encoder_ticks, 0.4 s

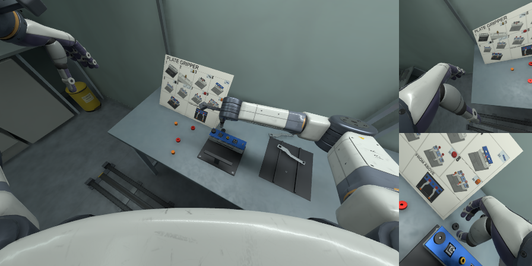R joints 67 34 -84 107 33 -86 88, 561 -109 106, 1 1 -100, 97 -23 0, 32, tips 15 23 124, 24 70 125, 6 70 126, -10 40 66, -21 39 60. L joints 64 59 -18 119 70 -113 37, 472 337 413, 0 0 -100, -100 0 0, 96, tips 15 12 123, 21 -106 124, 4 -106 125, -13 -107 122, -28 -104 102. Torso joints 776. Camera 122 1 627, 58 1 -82, 1 -100 0
2809,2440,1093,3271,2419,1073,3047,32,15,23,124,24,70,125,6,70,126,-10,40,66,-21,39,60,2771,2723,1844,3399,2849,766,2466,96,15,12,123,21,-106,124,4,-106,125,-13,-107,122,-28,-104,102,776

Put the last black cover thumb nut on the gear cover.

2776,2304,1156,3104,2427,792,3366,32,15,23,124,24,70,125,6,71,126,-10,40,66,-21,40,59,2770,2724,1845,3400,2849,767,2466,96,15,12,123,21,-106,124,4,-106,125,-13,-107,122,-28,-104,102,776
